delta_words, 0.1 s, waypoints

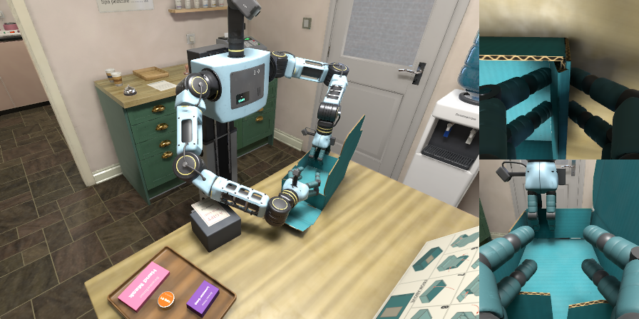R 237 567 746, 59 3 81, 81 0 -59, 43, tips 18 -30 131, 19 29 131, -19 31 131, -19 -30 131. L 327 622 928, -2 100 -2, 59 3 81, 9, tips 19 13 128, 19 -12 127, -19 -12 128, -19 13 128. Base. Camera 663, -1 55 83, 100 1 0

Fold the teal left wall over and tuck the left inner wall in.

R down 5 tipaway 1 open 1t500500500i500501500m500500500r500499500 L right 3 up 3 away 2 tipnear 4 tipleft 3 close 9t500486493i500519490m500519490r500475486 B500501501
